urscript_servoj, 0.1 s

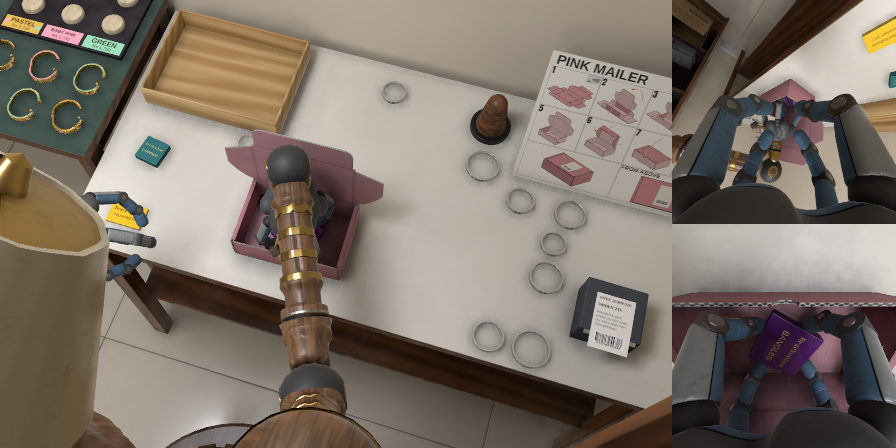R joints -22 20 -3 76 1 -95 -22, 636 0 827, -1 0 -100, 69 72 0, 80, tips 0 -49 179, 50 0 178, 0 50 179, -50 0 178. L joints 6 -15 19 132 46 -105 -96, 456 245 1016, 33 -55 -77, 8 83 -55, 50, tips 0 34 179, 34 0 179, 0 -35 179, -35 0 179. Torso joints 544. Base. Camera 50 -285 2301, 39 13 -91, 30 -96 -1
servoj([-0.3753, 0.3412, -0.0468, 1.3232, 0.0180, -1.6659, -0.3837]) # right
rq_move(151) # right
set_thumb([0.000, -0.049, 0.179]) # right
set_index([0.050, 0.000, 0.178]) # right
set_middle([0.000, 0.050, 0.179]) # right
set_ring([-0.050, 0.000, 0.178]) # right
servoj([0.1094, -0.2549, 0.3380, 2.2959, 0.8101, -1.8409, -1.6695]) # left
rq_move(190) # left
set_thumb([0.000, 0.034, 0.179]) # left
set_index([0.034, 0.000, 0.179]) # left
set_middle([0.000, -0.035, 0.179]) # left
set_ring([-0.035, 0.000, 0.179]) # left
set_torso([0.544])
set_base([0.000, 0.000, 0.0000])

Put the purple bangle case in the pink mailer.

servoj([-0.3750, 0.3384, -0.0472, 1.3134, 0.0177, -1.6483, -0.3835]) # right
rq_move(170) # right
set_thumb([0.000, -0.041, 0.176]) # right
set_index([0.039, -0.001, 0.175]) # right
set_middle([0.000, 0.038, 0.176]) # right
set_ring([-0.039, 0.000, 0.175]) # right
rq_move(189) # left
set_index([0.034, 0.000, 0.178]) # left
set_middle([0.000, -0.036, 0.179]) # left
set_base([0.000, 0.000, 0.0001])
